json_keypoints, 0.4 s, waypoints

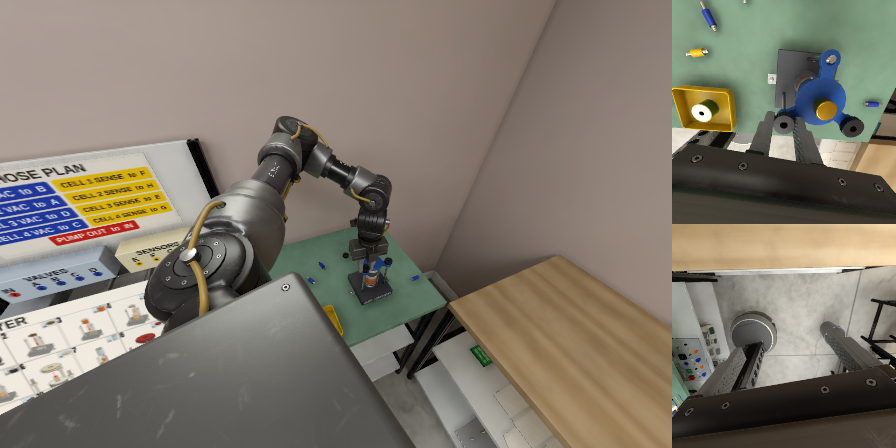R 422 -471 1320, 0 0 -100, 0 -100 0, 110. L 445 411 1033, 0 0 -100, 94 -34 0, 26. Head 56 41. Camera 98 71 1635, 42 63 -65, 83 -56 0
{"right": {"points": [421.9, -471.1, 1440.1, 421.9, -406.1, 1320.1, 421.9, -536.1, 1320.2]}, "left": {"points": [444.8, 411.0, 1153.1, 466.7, 403.3, 1033.1, 423.3, 418.8, 1033.1]}, "head": [0.979, 0.713]}

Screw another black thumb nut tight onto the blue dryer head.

{"right": {"points": [421.5, -472.1, 1439.8, 421.5, -407.0, 1319.8, 421.4, -537.0, 1319.7]}, "left": {"points": [445.2, 409.6, 1156.0, 474.2, 399.4, 1036.0, 416.7, 420.1, 1035.9]}}
